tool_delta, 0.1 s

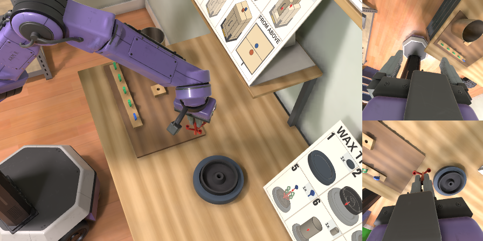R 45 865 572, 8 98 20, 92 0 -40, 9. L -285 701 980, 0 100 0, 71 0 -71, 94. Base. Camera 1010, 0 84 55, 100 0 0

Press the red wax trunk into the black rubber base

R456558492499500500491 L500500500 B500500500
